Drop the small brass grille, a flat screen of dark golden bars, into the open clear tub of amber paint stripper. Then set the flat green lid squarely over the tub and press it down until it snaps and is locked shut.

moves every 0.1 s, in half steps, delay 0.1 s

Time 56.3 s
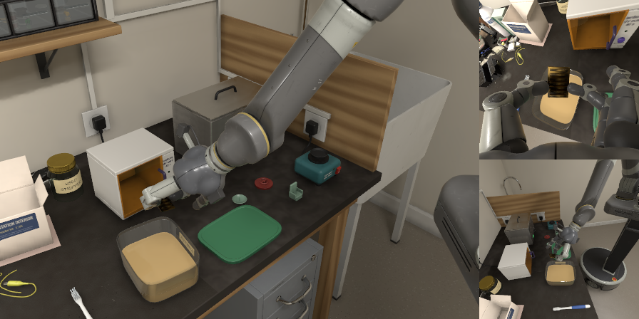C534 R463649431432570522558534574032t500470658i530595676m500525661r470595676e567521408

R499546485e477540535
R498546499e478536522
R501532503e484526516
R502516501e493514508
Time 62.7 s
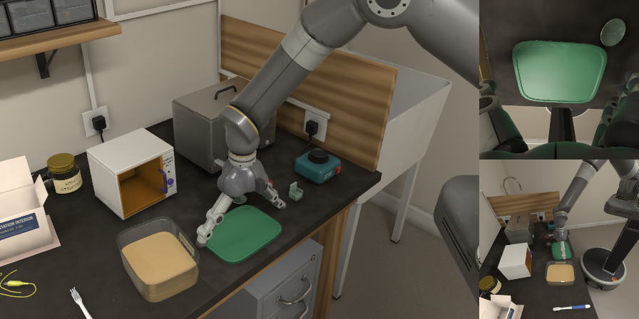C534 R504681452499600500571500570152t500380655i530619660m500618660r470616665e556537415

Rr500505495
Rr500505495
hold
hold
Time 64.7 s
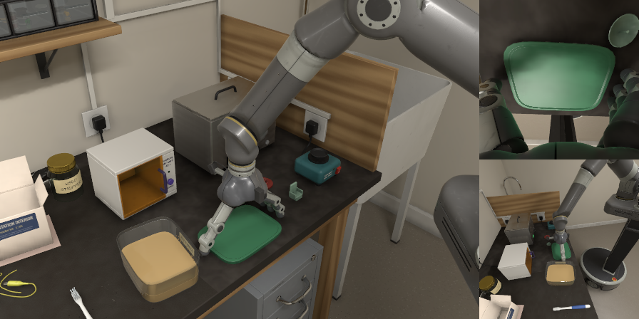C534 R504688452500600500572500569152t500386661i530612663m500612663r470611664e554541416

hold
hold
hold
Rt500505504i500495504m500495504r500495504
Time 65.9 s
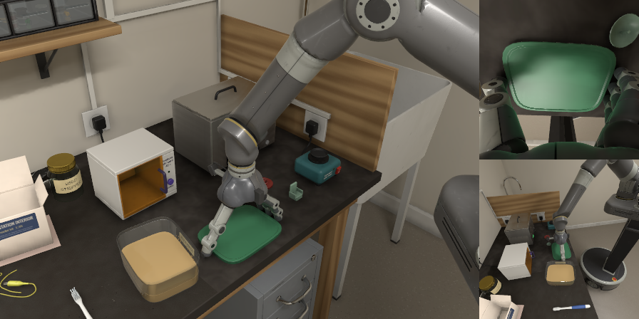C534 R504688452500600500572500570152t500393667i530605670m500605670r470605670e554542416

Rt500509505i500498501m500496502r500496502
Rt500513507i500497501m500495502r500495502
Rt500516508i500495502m500493503r500493503
Rt500514508i500494503m500492504
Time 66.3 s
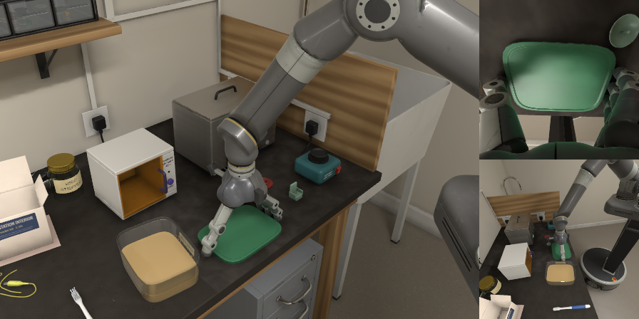C534 R504688452500600501572500570152t500394668i530604670m500604670r470604670e554542416

hold
Rt500513507r500492504
hold
hold
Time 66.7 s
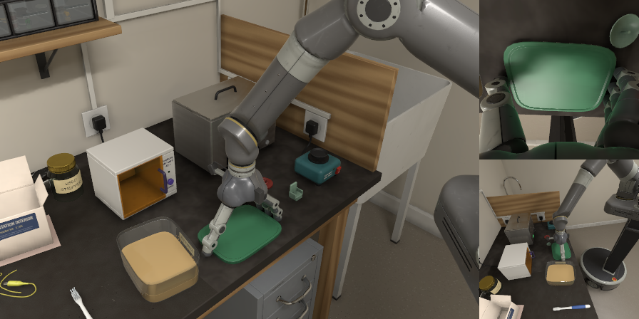C534 R503688452499600500572500570152t500395669i530604670m500604670r470604670e554542416

R502496501
R502484501
R500462500
R500438500
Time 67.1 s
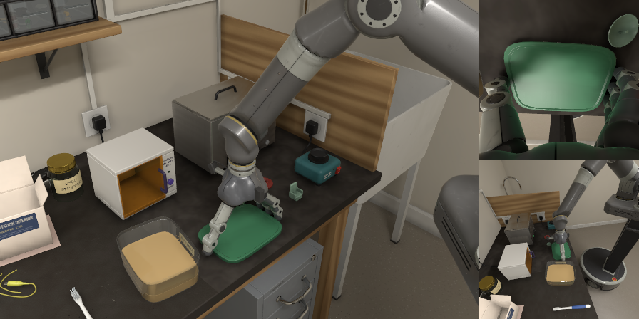C534 R504686452500600500572500570152t500396669i530604670m500604670r470604670e555540416

R499416497500498500500
R494410494500492500500
R482434485499480497500
R472466478499470497500t500511505i500493503m500491504
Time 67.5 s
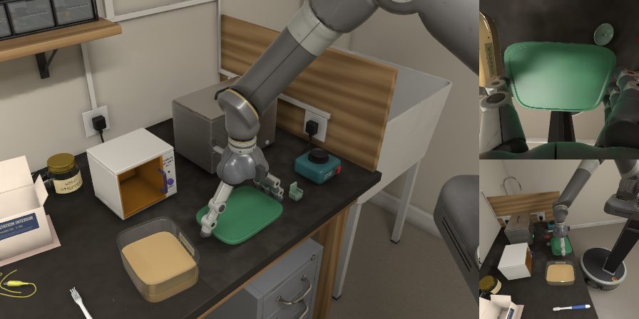C534 R503670452499600500570500572152t500396669i530604670m500604670r470604670e560530412

R467490472498464499500
R467498472500464500500
R469502472500464500500
R467504472500466500500
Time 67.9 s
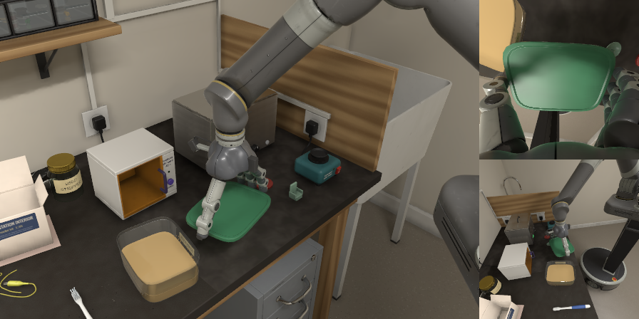C534 R496665445500600500546500589152t500394668i530603670m500603670r470603670e560530411

R467504472499466502500
R467502472499464502500
R469500472500466500500
R469502474500466500500
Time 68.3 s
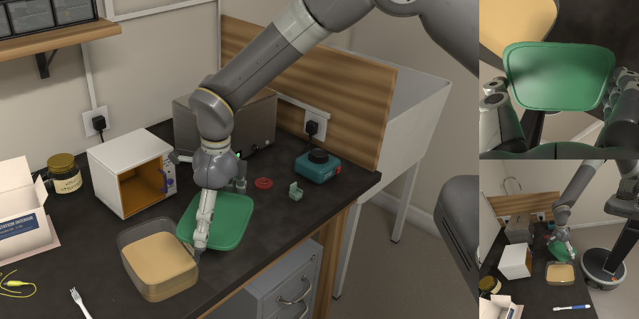C534 R489666440499600500524500597152t500394668i530603670m500603670r470603670e558532410

R469504472499464502500
R469502472499466502500
R469500472500466500500
R469502472500464500500
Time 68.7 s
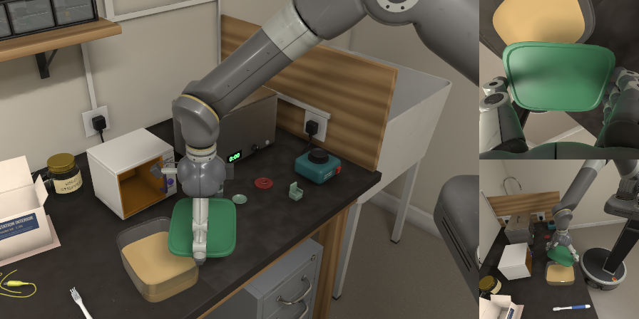C534 R482666434499600499497501600152t500394668i530603670m500603670r470603670e556535410

R467502474499464502500
R469502474499466502500
R469502472500466500500
R469502472500466500500
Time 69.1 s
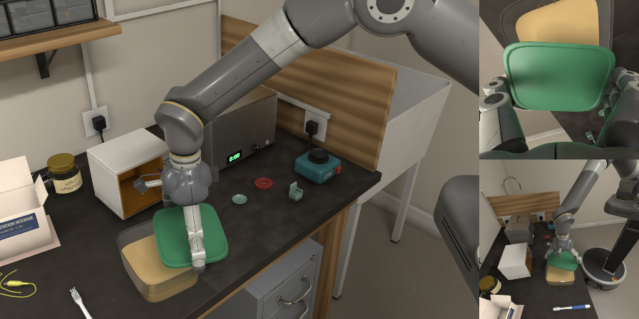C534 R475667428499600499469501595152t500394668i530603670m500603670r470603670e553539409

R474502476499472502500
R481500483499478502500
R487500489500484500500
R491502490500490500500
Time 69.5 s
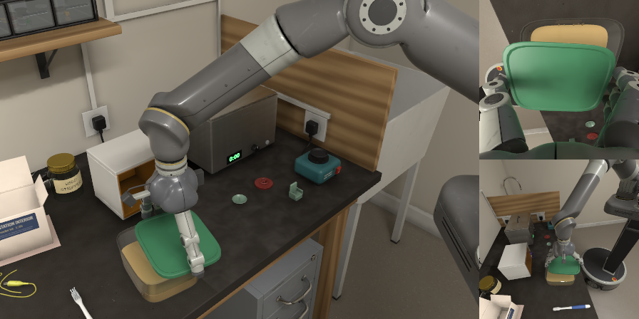C534 R469667423499600499449501586152t500394668i530603670m500603670r470603670e551543409

R496500494
R498498499
hold
hold
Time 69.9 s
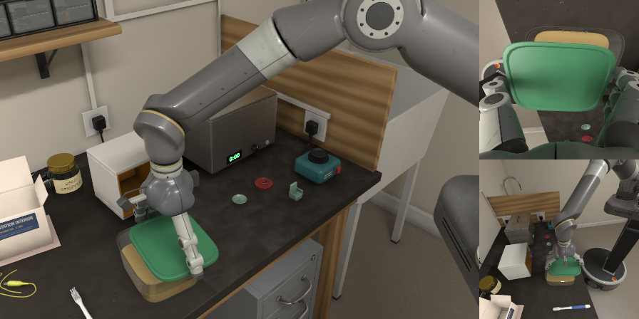C534 R468667421499600499445501583152t500394668i530603670m500603670r470603670e550544408

R490500503500498500500
R479500505t500513507i500495502m500493503
R470504507
R468504506
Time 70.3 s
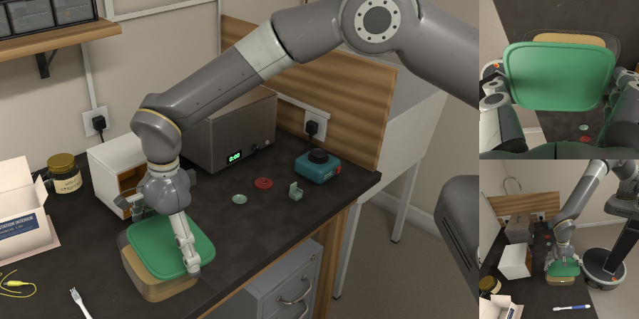C534 R465667422499600499444501583152t500394668i530603670m500603670r470603670e549546408

R473502505
R482502504
R491506501502500501500
R496510501
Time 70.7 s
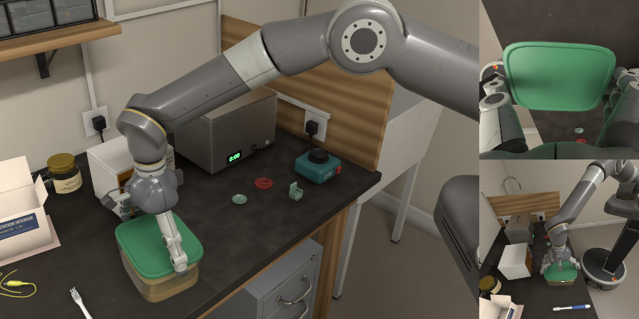C534 R459668423500600499444501583152t500394668i530603670m500603670r470603670e546553408

R500512500
R502510501
R500506500
R501504498
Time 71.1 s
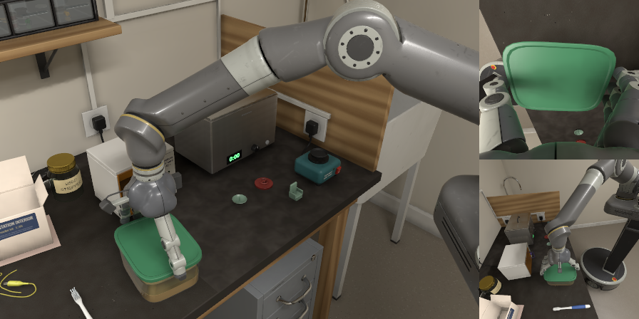C534 R459671424500600500444500583152t500394668i530603670m500603670r470603670e545555408

R501504498
R500506500
R500506500
hold
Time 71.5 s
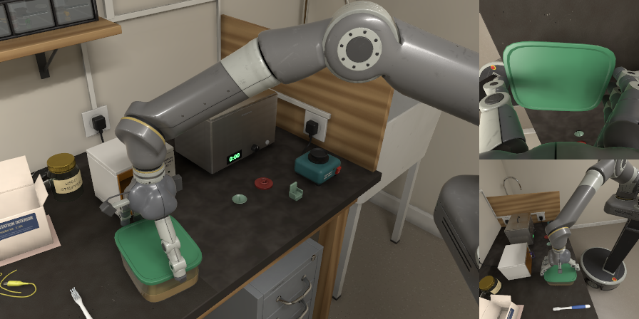C534 R459672423500600500444500583152t500395668i530603670m500603670r470603671e545556408

R500506500
hold
hold
R500500500500500500500
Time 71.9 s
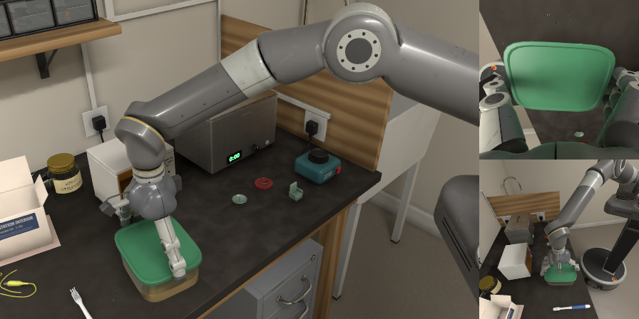C534 R459672423500600499444501583152t500395668i530602670m500603670r470603671e545556408

hold
hold
hold
R500500500500500500500
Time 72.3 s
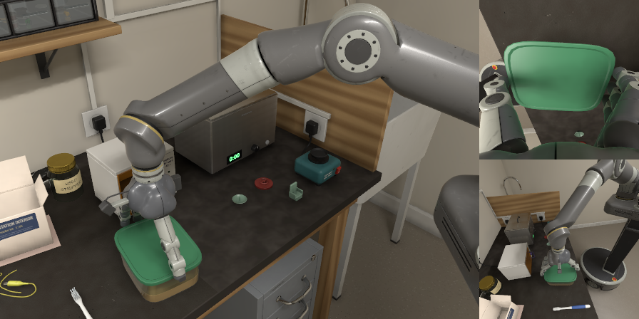C534 R459671423500600498444501583152t500395668i530602670m500602670r470602671e545556409

hold
Rt500511506i500495503m500493504r500495503
hold
hold
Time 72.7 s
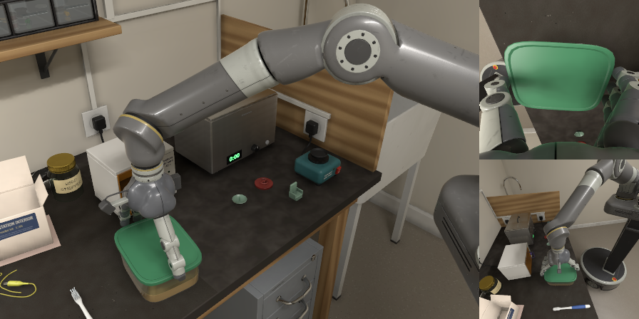C534 R459671423501600498444502583152t500396669i530602670m500602671r470602671e545557409

Rt500505502i500498501m500497501r500498501
Rt500500499i500500499m500500499r500500499
Rt500498498i500502498m500502498r500502498
Rt500497498i500503497m500503497r500503497
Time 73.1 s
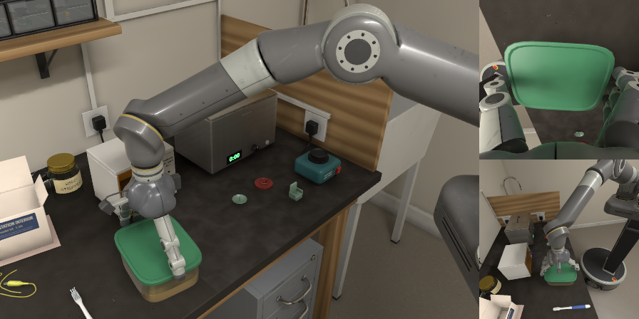C534 R459671423501600498444502583152t500395668i530602670m500602670r470603671e545557409

Rt500496498i500504497m500504497r500504497
Rt500493495i500507496m500506496r500506496
Rt500495496i500504498
hold
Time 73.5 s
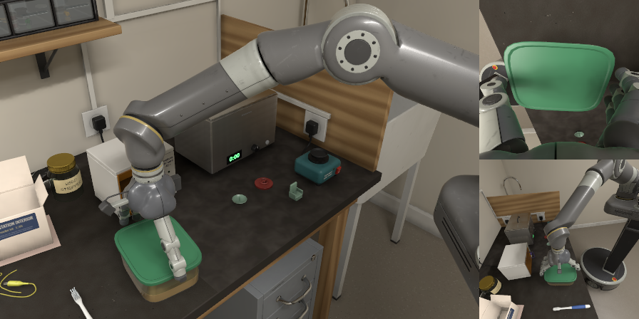C534 R459672423500600498444502583152t500391665i530607667m500607667r470607667e545556409

Ri500501499
hold
R500494500
R500486500502500501500
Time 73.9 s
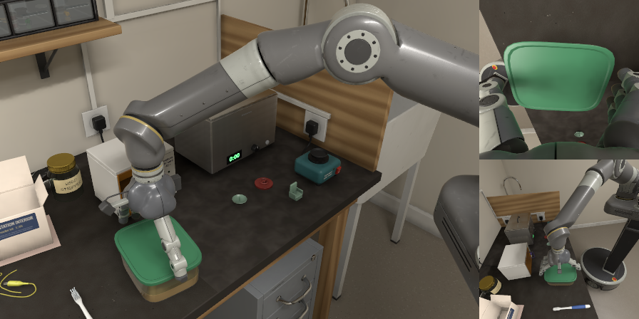C534 R459672423500600498444501583152t500388663i530609665m500610665r470610665e545556408

R500478500
R500474500502500501500
R500480500
R501492498
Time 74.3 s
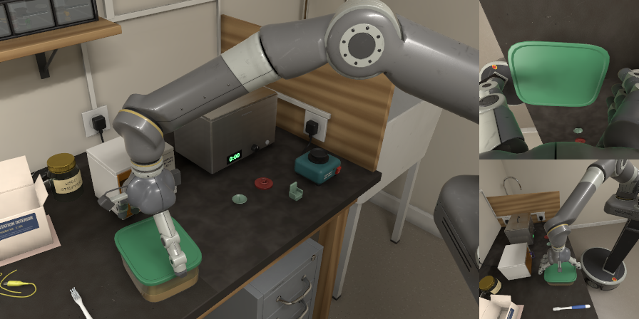C534 R458667423500600500444500583152t500388663i530610665m500610665r470610665e545553408

hold
R500498500t500506505i500496504m500495504r500494505
Rt500513509i500489508m500488508r500487509
Rt500514510i500488509m500488509r500486510
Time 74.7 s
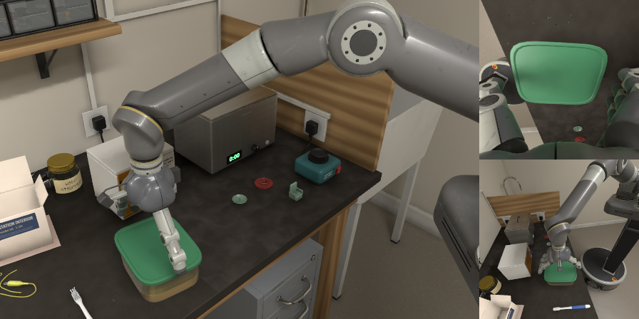C534 R458666423500600500444500583152t500388663i530609665m500609666r470609666e546553408

R500500500t500514509i500487509m500489508r500486509
Rt500513506i500488506m500489506r500487505
Rt500513504i500486504m500487504r500485503
Ri500487502m500487502r500489501
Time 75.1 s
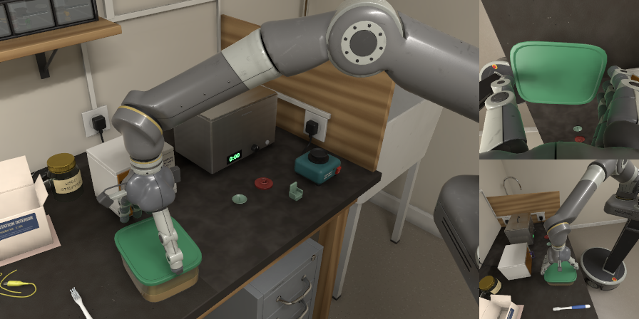C534 R458666423500600500444500583152t500404674i530595676m500595676r470592677e546553408

Rt500502501i500493501m500493501r500496500
Rt500497500i500496500m500495500r500498499
Rt500500499i500498500
Rt500504500
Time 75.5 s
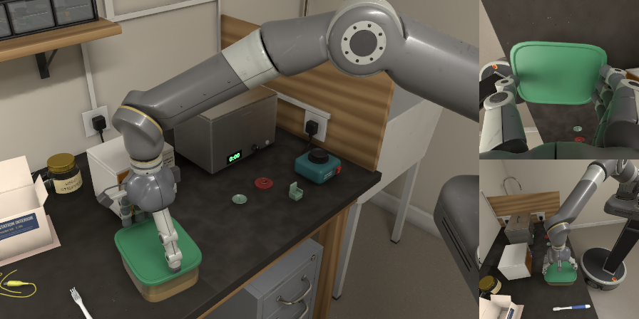C534 R458666423500600500444500583149t500410676i530582678m500583678r470581678e546553408

Rt500505500
Rt500505500
Rt500504501i500497501m500498501r500498501
Rt500502500i500500499m500501500r500500501
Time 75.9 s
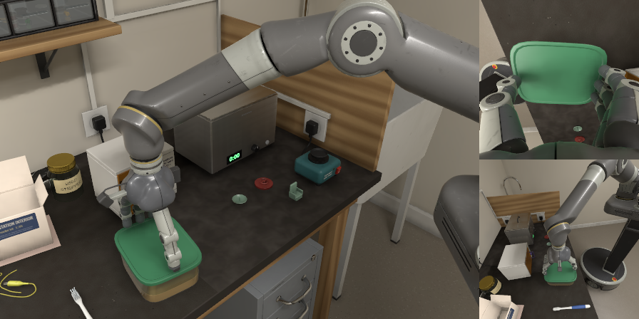C534 R458666423500600500444500583142t500415676i530581678m500580678r470580678e546553408

R500504500i500500499m500501500
R500510500i500501500m500501500r500501500
R500512500i500501500
R500510500
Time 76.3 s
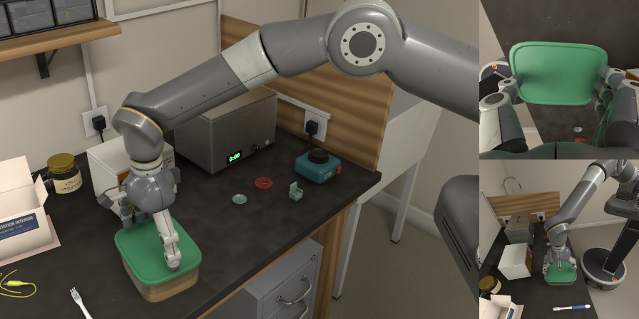C534 R458667423500600500444500583140t500417676i530580678m500581678r470580679e545554408

R502514501
R502518501
R502522501
R503526499
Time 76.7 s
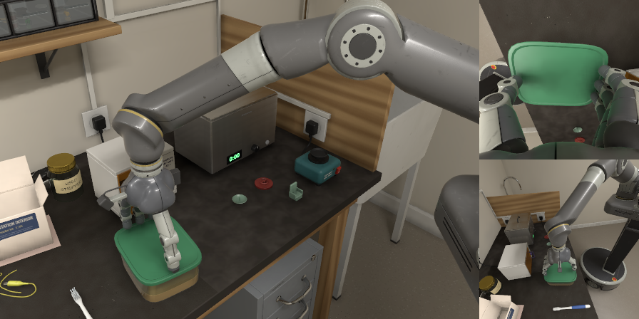C534 R458668423499600500444500583141t500417676i530581678m500581678r470580678e545554407

R503530499m500500499
R501532498
Rt500502499r500502499
R503532499t500502500r500502500
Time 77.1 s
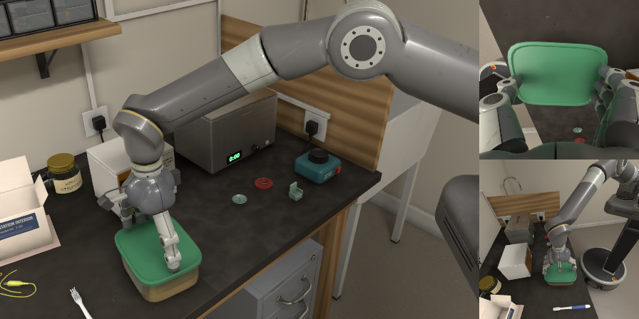C534 R458668423500600500444499583141t500416676i530581678m500580678r470580678e545555407

Rt500503500
Rt500503501
R503528499
R503516499t500503502i500499501m500500501
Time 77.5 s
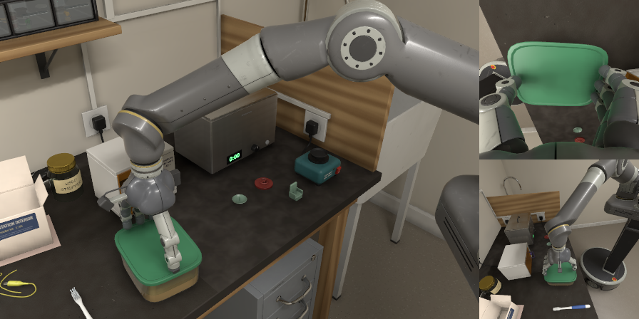C534 R458668423500600501444499583141t500416675i530581678m500581677r470580678e545555407

R500502500t500504502r500502500
R500486500
R502470501t500497501i500503500m500505500r500505500
R504456499501500503500t500490500i500512499m500511499r500511499
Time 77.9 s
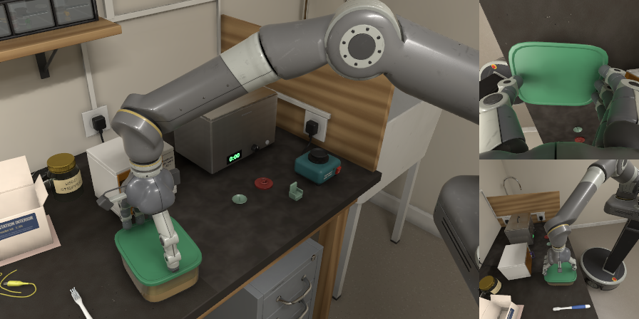C534 R458667423500600500444500583139t500419676i530581678m500581678r470582678e545554407

R507452498502500507500t500483496i500517496m500516496r500515496
R514458496502500518500i500512496
R523466495505500527500t500491496m500506497
R530466493508500532500
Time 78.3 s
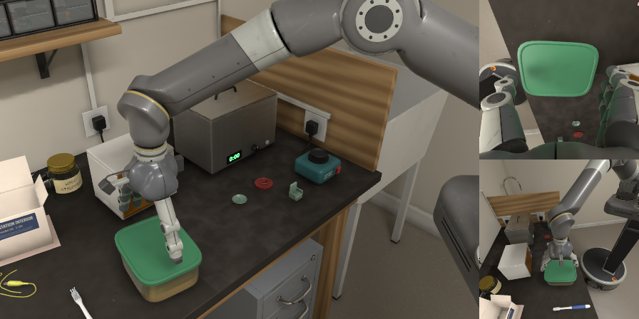C534 R460657423490599502444493583152t500404673i530597675m500597675r470597675e554537407

R532462492508500537500
R534460493509500541500
R536458493510500544500
R537458492510500544500
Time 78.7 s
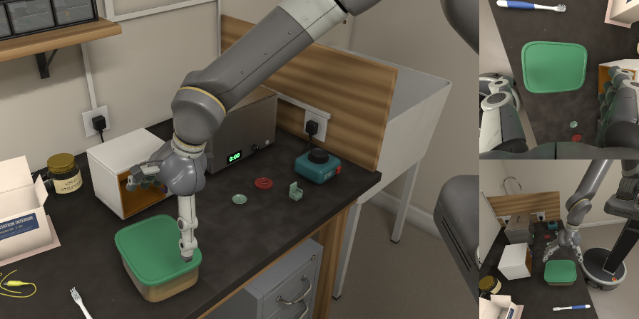C534 R466649422465593508449474582152t500400672i530598674m500598674r470598674e565522404

R535462491509500541500
R532464492507498541500
R527468495507498534500
R520476496507500528500
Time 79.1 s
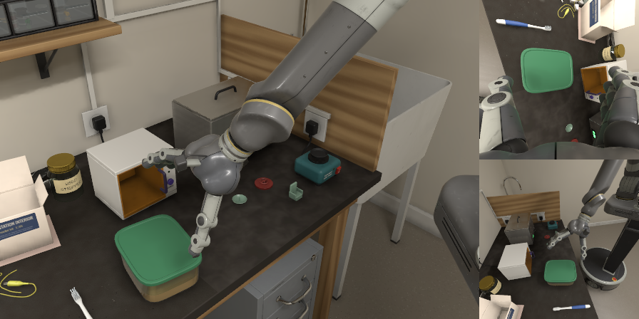C534 R473640420437577514460453579152t500400672i530598674m500598674r470598674e576510395

R512484496505500521500
R507490498504500512500
R504496501
R502500501499500502500
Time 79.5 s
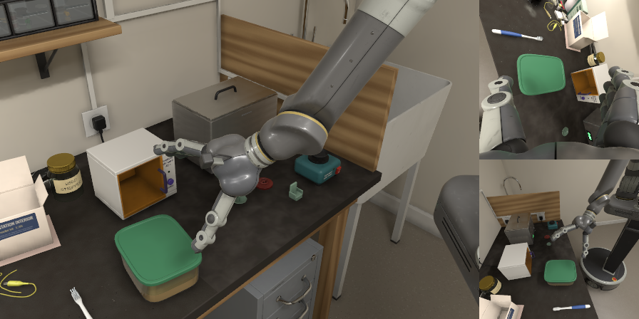C534 R476635419426565517469445577152t500400672i530598674m500598674r470598674e579508390

hold
hold
hold
hold
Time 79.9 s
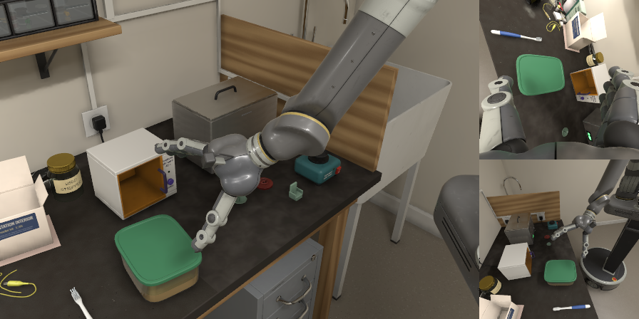C534 R477635419425564516469445577152t500400672i530598674m500598674r470598674e579508391

hold
hold
hold
hold
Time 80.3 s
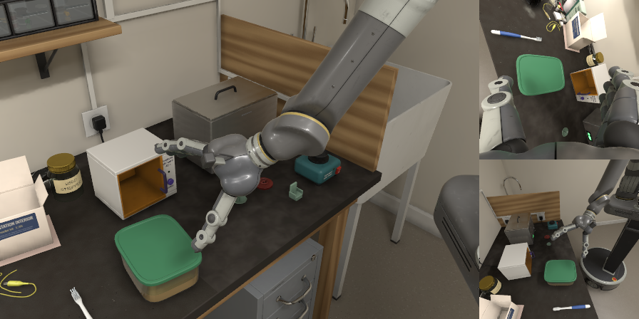C534 R477635419425564516469445577152t500400672i530598674m500598674r470598674e579508391

hold
hold
hold
hold
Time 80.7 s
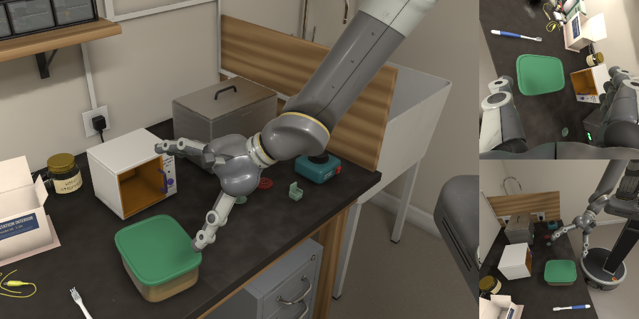C534 R477635419425564516469445577152t500400672i530598674m500598674r470598674e578508391

done
